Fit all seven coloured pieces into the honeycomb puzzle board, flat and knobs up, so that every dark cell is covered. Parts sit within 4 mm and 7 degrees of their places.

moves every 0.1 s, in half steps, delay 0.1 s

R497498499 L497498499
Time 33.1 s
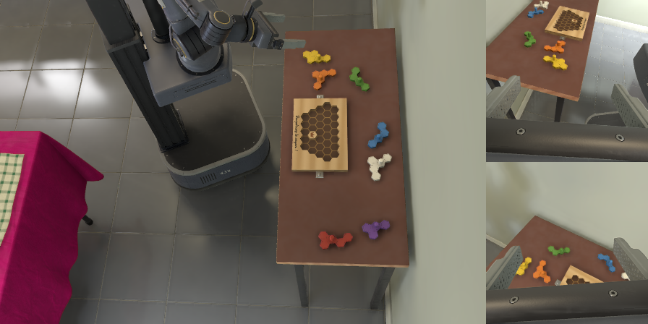C564 R496810492580552530544482412110e402760533 L497852603510545411401496487110e429778650

B499497498
B498490493
B496479486
B494467479
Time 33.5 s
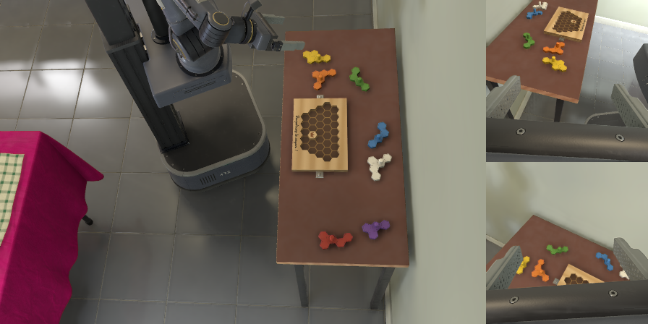C564 R495810489581552528543482411110e402760532 L498852600509544411401496488110e430778648

B491458473
B489449468
B487442463
B486438459
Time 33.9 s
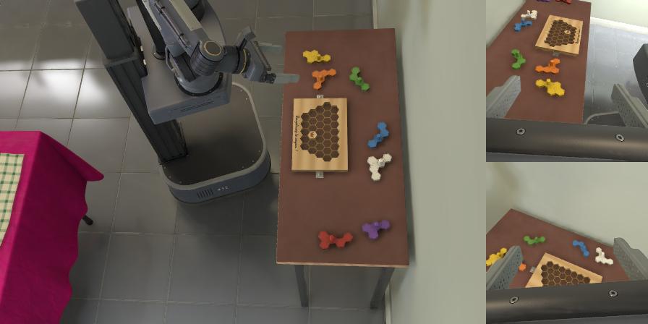C564 R492810461583552522535482408110e402760514 L503851571502544410400496496110e438778628

B485434456
B485432456
B485430455
B485433456
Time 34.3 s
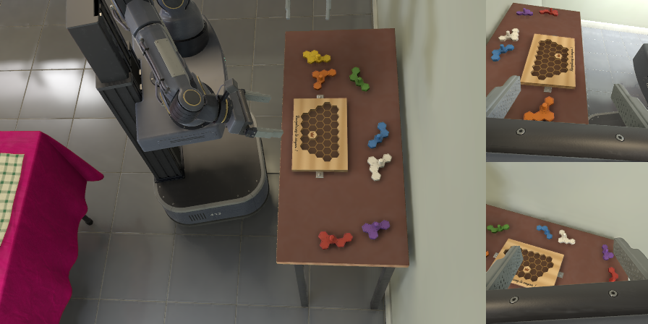C564 R481810421585552511524482404110e399760486 L506852529490544411400496509110e449778594

B486437458
B487441461
B489448466
L500500503 B491456471
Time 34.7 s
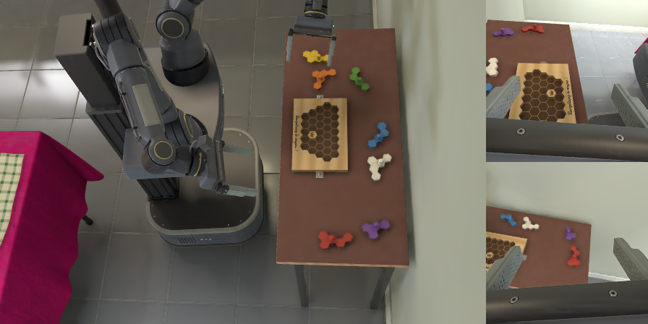C564 R467810385585552502512483402110e393760458 L505851489480545413402496520110e455778560

B493466478
B495477485
B498488492
hold
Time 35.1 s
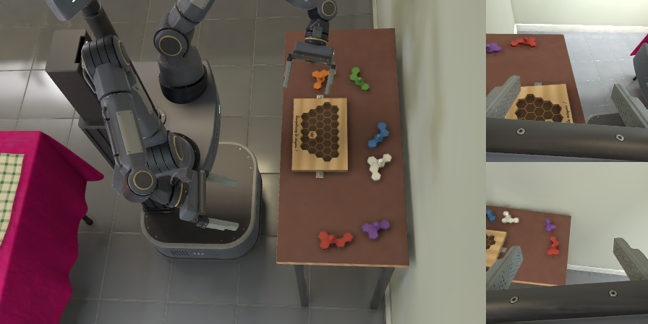C564 R458810367585552497507483402110e387760443 L502852470475545414403496526110e457778540

hold
R499500501
hold
hold
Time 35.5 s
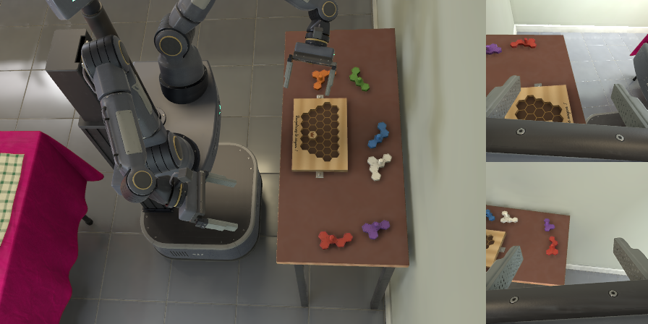C564 R458810367585552496506482402110e387760442 L502852470475545414404496526110e458778539

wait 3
R497498500 L497502500
Re500512503 L497510500e500512500
Re500522506 L497518500e500520500
R499498501e501530507 L499524501e500528500
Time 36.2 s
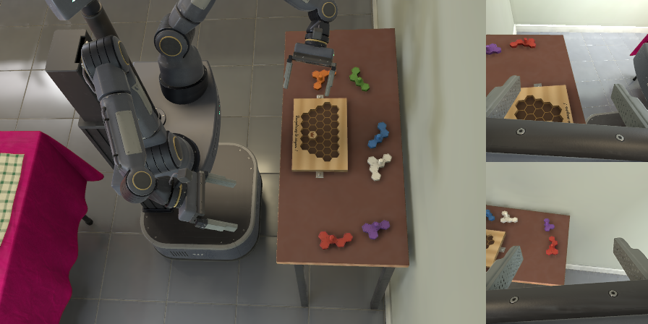C564 R458810367585552496506482402110e387761442 L502853469475545414404496526110e458779539

Re501534507 L500528500e500532500
Re501540507 L500536500e500538500
Re503542506 L497538500e500540500
Re503542506 L497540500e500542500
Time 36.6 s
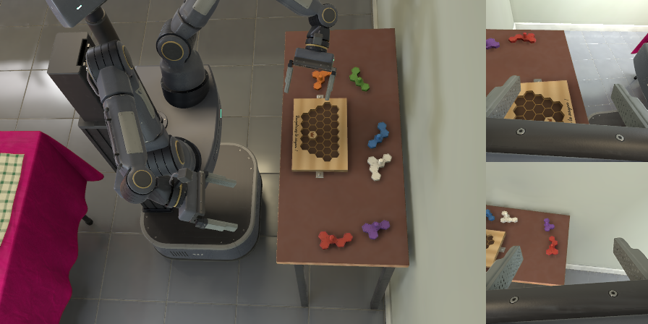C564 R458810367585552496506482402110e387768444 L502859469475545414404496526110e458785539

Re501544504 L497540500e500542500
Re501544501 L499540501e500542500
Re503542500 L499538501e499540499
Re503538500 L499534499e500538500
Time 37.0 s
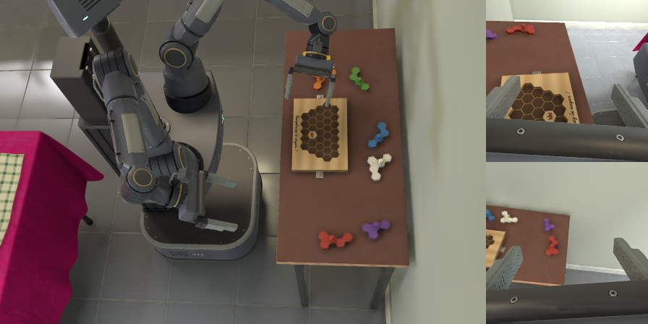C564 R458810367585552496506482402110e388777445 L502868469475545414404496526110e458794539

Re501532499 L499530499e500532500
Re501524499 L499524501e500526500
R497500500e501518499 L499518501e500520500
Re501512499 L497510500e500512500
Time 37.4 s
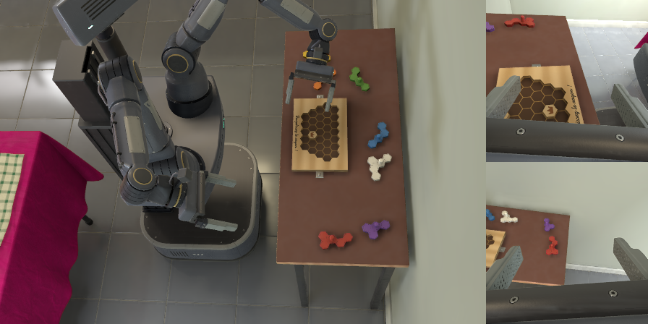C564 R458810367585552496506482402110e388784445 L502875469475545414404496526110e458801539

L497504500
hold
hold
R501502501500500500460 L500502503500500500460
R511510512500500500460 L502504517501498499460
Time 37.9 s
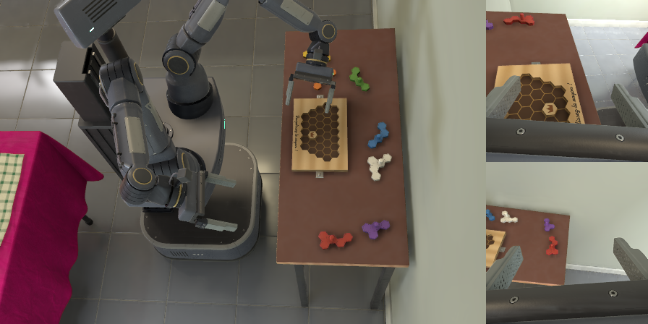C564 R458810367585552496506482402110e388785445 L502876469475545414404496526110e457802539

R526520525500498500460 L507510534504496499460
R542532542501494499460 L514516558509492497460
R558540553501490499460 L520522577514486495460
R566546562501486499460 L521526590517482492460
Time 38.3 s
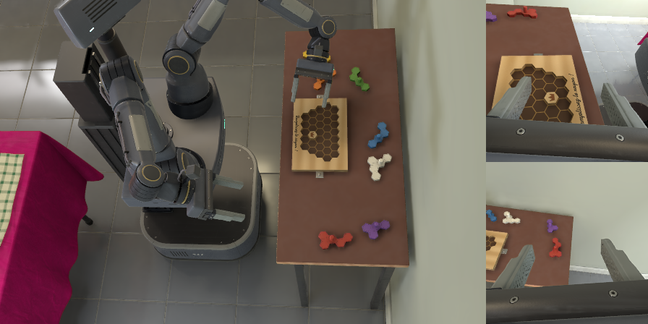C564 R464814372585552498508483402073e388786447 L504878476478547415403496523077e457802541

R567546563504482499472e495496488 L521528590519482494463
R569548565506478497500e498492474 L521532593520482495500
R570548563504478496500 L524532593521482496500
R567546563504478496500 L522534591521482496500
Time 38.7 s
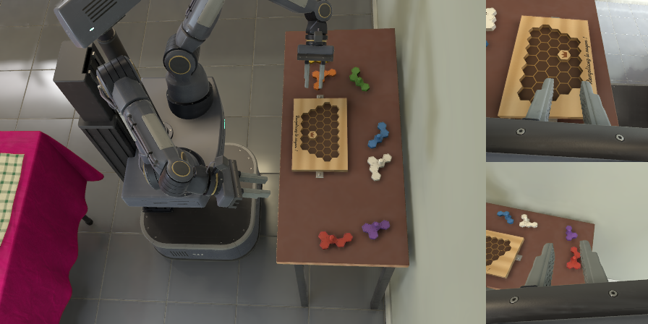C564 R478824385585551510520485403031e387786445 L509884495491559420401498510030e453801545

R567546563506476495500 L521536587520482498500
R569546562506476492500 L516536570516486499500
R570546563506478492500e517486407 L512536554513490499500
R571546565507478493500e526490393 L509530536507494499500
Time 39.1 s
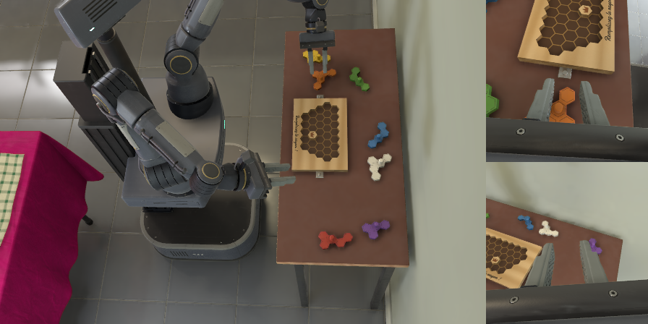C564 R493834398584547525535487407031e387783432 L513891512501569428400499498030e452801547

R569544562507478493500 L504520521
R566544559507478493500 L501508510501498499500
R562540557507478493500
R563540556506478495500 L499498499500500500500
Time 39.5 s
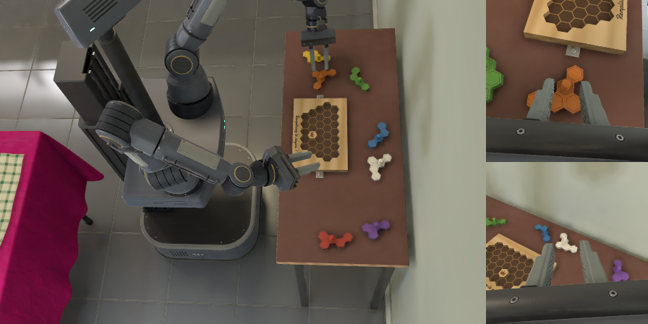C564 R508844411581542541549490413031e393782406 L515896518504571430400500495030e454803549

R567540557507478496500e587580326
R571544562507478499500
R573550566503476503500
R571554565500478506500
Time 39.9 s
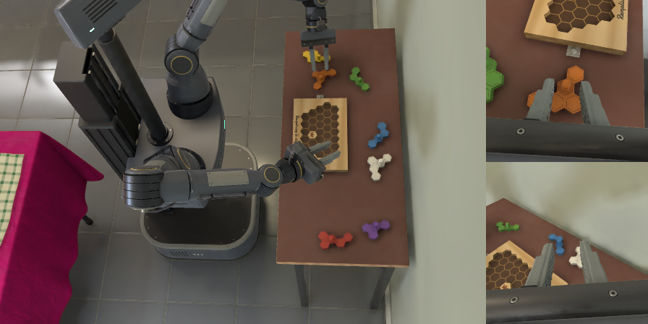C564 R521852424574538555562493422031e409796372 L515896518504572430400500495030e454803549

R570556563498478507500
R567558560497478508500
R566562562494478511500
R563564559491478511500
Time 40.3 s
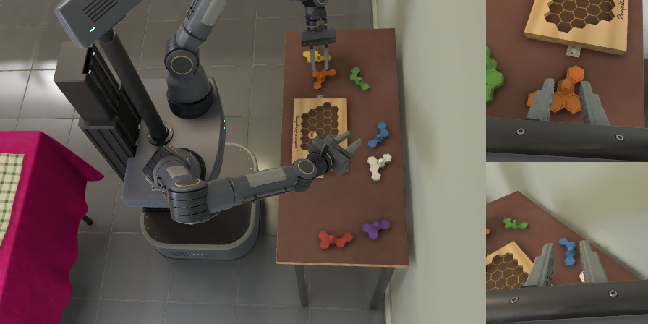C564 R536864437562541566574496433031e434807370 L515896518504572430400500495030e454803549

R563568559491478511500
R555578550491480511500
R543584540491482508500
R532584528493486507500
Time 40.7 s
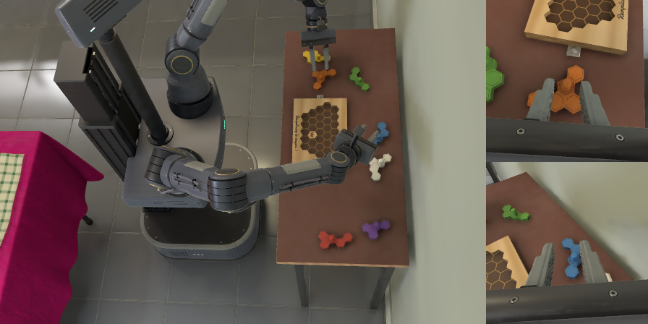C564 R549878449547550572584499446031e455816381 L515896518504571430400500495030e454803549

R521576519496492504500
R511554512
R507536507
R506516503500500500500
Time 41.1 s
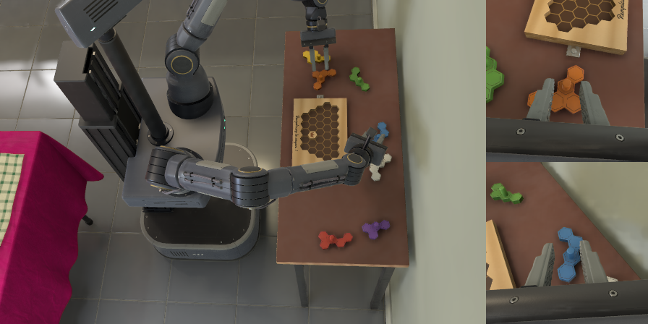C564 R554894454540554574588500452031e465826385 L515896518504571430400500495030e454803549

R500504500
hold
hold
hold
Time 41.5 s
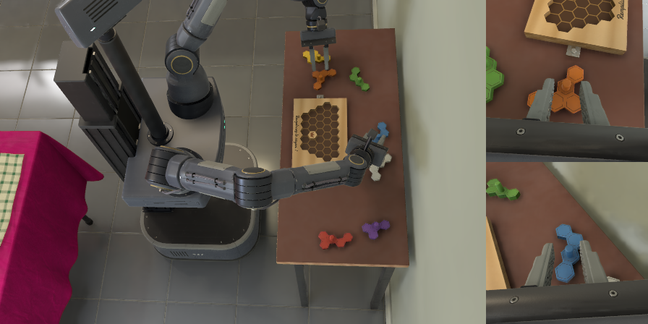C564 R555896454540554574588501452031e466828386 L515896518504571430400500495030e454803549

hold
hold
R497496500 L496498498
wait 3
L500506492
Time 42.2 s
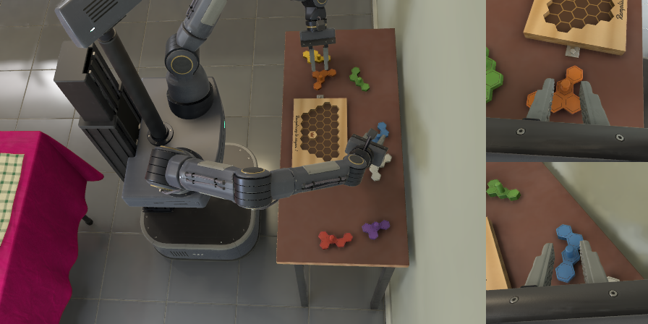C564 R555896454540554574588500452031e466828386 L514896518504571430400500495030e454803549

L501516483
R499498499 L501522477
L498524480
L498520486
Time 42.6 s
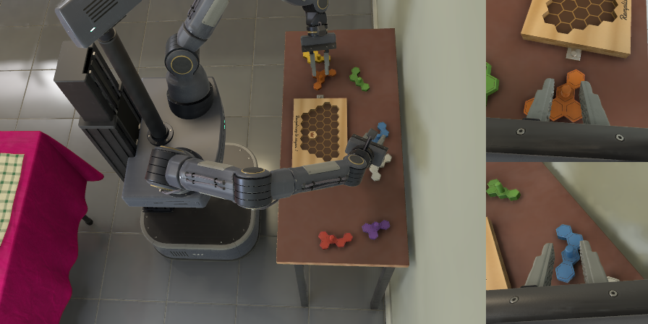C564 R555896454540554574588501452031e466828386 L515900514503571430400500495030e455804548

L499514490
L499508496
L499502499
hold
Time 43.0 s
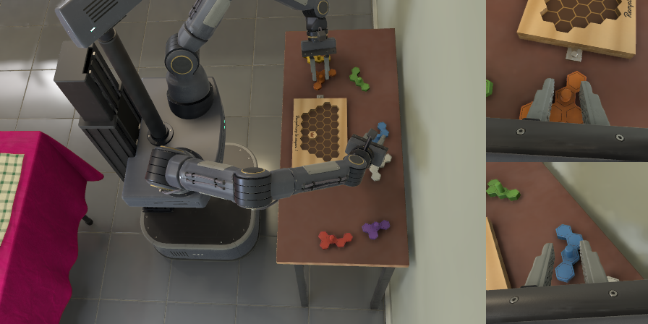C564 R555896454540554574588501452031e466828386 L515903513504571430400500495030e457805548

hold
L500498500501500499470
hold
L497498500
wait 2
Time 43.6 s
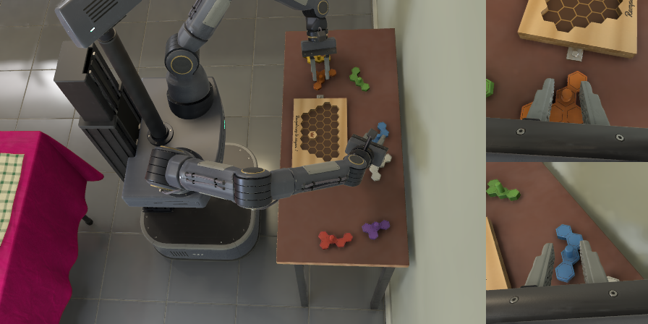C564 R555896454540554574588501452031e466828386 L515903513504572431400500495029e457805548

hold
hold
hold
L499488499500498500500
